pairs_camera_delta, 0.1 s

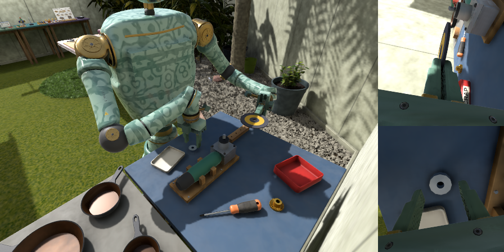R 15 68 831, 6 81 58, 81 30 -50, 51. L 288 -49 824, -50 52 -69, 5 81 58, 3. Base. Camera 585, -5 -81 -58

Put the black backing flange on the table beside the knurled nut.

R: position x=+6 y=-14 z=-15 rotation rx=+0.6 ry=+9.7 rz=+7.0 | L: position x=+38 y=-12 z=+26 rotation rx=-0.2 ry=-3.3 rz=-2.3 grip=-3 | base forward=+0 left=+0 turn_left=+0.0
